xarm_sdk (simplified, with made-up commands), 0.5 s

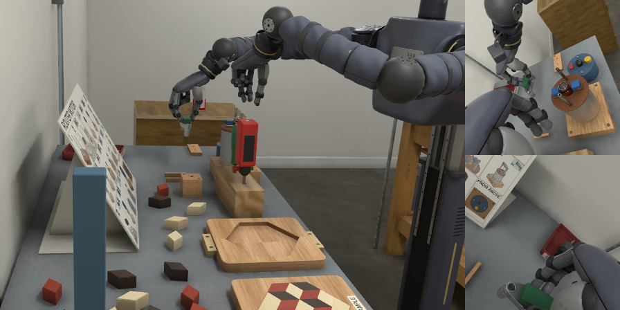R 631 -299 155, 1 0 -100, 98 -21 1, 18, tips 15 29 124, 24 61 125, 6 62 125, -10 41 57, -22 41 51. L 541 -52 258, -1 0 -100, -15 99 0, 29, tips 15 -25 125, 24 -69 126, 6 -69 126, -10 -40 66, -21 -39 60. Base. Camera 1147 1190 509, -40 -87 -28, -92 39 7
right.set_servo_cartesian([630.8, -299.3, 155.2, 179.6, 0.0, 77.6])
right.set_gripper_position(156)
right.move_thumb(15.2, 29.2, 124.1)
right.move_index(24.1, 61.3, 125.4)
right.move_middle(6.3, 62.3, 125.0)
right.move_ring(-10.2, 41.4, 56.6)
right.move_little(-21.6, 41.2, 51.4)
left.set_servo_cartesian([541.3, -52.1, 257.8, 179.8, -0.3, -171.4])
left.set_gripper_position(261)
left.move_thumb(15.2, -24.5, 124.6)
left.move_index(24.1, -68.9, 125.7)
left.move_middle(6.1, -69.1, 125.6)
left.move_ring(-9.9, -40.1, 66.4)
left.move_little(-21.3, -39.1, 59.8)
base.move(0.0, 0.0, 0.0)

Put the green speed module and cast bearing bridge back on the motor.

right.set_servo_cartesian([568.5, -236.5, 246.3, 180.2, -0.1, 78.2])
right.set_gripper_position(24)
right.move_thumb(15.9, 40.6, 121.3)
right.move_index(23.1, 55.1, 123.5)
right.move_middle(6.1, 57.5, 123.2)
right.move_ring(-10.0, 43.3, 55.8)
right.move_little(-21.1, 41.1, 51.3)
left.set_servo_cartesian([541.3, -52.1, 257.9, 179.9, -0.2, -171.4])
left.set_gripper_position(259)
left.move_thumb(15.1, -24.9, 124.3)
left.move_index(24.1, -69.1, 125.7)
left.move_middle(6.0, -69.0, 125.7)
left.move_ring(-10.0, -40.1, 66.4)
left.move_little(-20.6, -38.7, 59.8)
base.move(0.1, 0.0, 0.0)
